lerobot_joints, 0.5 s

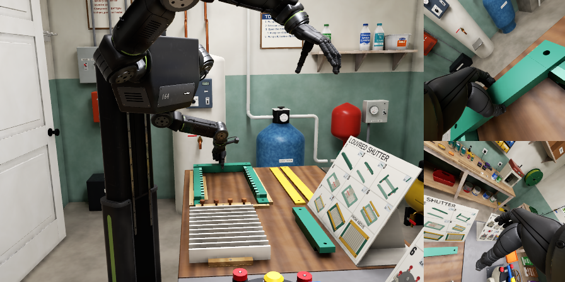R joints 126 15 -111 88 -91 69 -107, 569 2 511, 0 0 -100, 100 0 0, 81, tips 13 -10 103, 18 89 104, 3 90 105, -11 90 102, -24 88 86. L joints -48 4 52 103 9 -67 82, -14 546 34, 8 -12 -99, 54 -83 14, 39, tips 12 -14 104, 20 -66 105, 5 -66 105, -8 -35 48, -18 -35 43. Torso joints 901. Base. Camera 820 -969 539, -49 84 -21, 86 50 -2
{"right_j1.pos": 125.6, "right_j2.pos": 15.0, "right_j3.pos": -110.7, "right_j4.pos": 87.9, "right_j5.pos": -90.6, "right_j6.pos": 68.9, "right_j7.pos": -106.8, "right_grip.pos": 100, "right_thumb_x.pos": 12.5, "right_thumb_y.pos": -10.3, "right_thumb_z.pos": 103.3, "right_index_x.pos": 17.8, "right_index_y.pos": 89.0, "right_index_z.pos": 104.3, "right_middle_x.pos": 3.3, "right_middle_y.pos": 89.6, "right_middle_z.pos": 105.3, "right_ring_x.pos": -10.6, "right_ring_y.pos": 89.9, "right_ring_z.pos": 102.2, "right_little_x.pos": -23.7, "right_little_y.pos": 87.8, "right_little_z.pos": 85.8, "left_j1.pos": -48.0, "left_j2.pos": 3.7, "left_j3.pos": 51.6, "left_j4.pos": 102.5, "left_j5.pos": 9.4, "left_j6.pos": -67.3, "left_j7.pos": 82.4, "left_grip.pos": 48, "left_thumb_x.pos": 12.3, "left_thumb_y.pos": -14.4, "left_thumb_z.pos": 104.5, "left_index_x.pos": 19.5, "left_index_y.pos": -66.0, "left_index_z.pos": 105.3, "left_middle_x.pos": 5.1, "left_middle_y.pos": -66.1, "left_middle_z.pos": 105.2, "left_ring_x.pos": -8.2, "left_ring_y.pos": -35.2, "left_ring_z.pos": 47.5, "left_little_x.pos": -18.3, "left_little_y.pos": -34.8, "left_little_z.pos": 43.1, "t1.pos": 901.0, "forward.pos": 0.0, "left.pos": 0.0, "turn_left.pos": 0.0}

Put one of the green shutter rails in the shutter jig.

{"right_j1.pos": 126.0, "right_j2.pos": 17.3, "right_j3.pos": -111.2, "right_j4.pos": 90.7, "right_j5.pos": -91.2, "right_j6.pos": 68.6, "right_j7.pos": -106.2, "right_grip.pos": 100, "right_thumb_x.pos": 12.5, "right_thumb_y.pos": -10.3, "right_thumb_z.pos": 103.3, "right_index_x.pos": 17.8, "right_index_y.pos": 89.0, "right_index_z.pos": 104.3, "right_middle_x.pos": 3.3, "right_middle_y.pos": 89.6, "right_middle_z.pos": 105.3, "right_ring_x.pos": -10.6, "right_ring_y.pos": 89.9, "right_ring_z.pos": 102.2, "right_little_x.pos": -23.7, "right_little_y.pos": 87.8, "right_little_z.pos": 85.8, "left_j1.pos": -47.6, "left_j2.pos": 3.6, "left_j3.pos": 51.4, "left_j4.pos": 101.6, "left_j5.pos": 9.0, "left_j6.pos": -66.6, "left_j7.pos": 82.4, "left_grip.pos": 30, "left_thumb_x.pos": 14.3, "left_thumb_y.pos": -32.4, "left_thumb_z.pos": 100.5, "left_index_x.pos": 19.5, "left_index_y.pos": -56.0, "left_index_z.pos": 104.3, "left_middle_x.pos": 5.1, "left_middle_y.pos": -57.1, "left_middle_z.pos": 103.2, "left_ring_x.pos": -8.2, "left_ring_y.pos": -35.3, "left_ring_z.pos": 47.3, "left_little_x.pos": -18.0, "left_little_y.pos": -34.8, "left_little_z.pos": 43.1, "t1.pos": 901.0, "forward.pos": 0.1, "left.pos": 0.0, "turn_left.pos": 0.0}
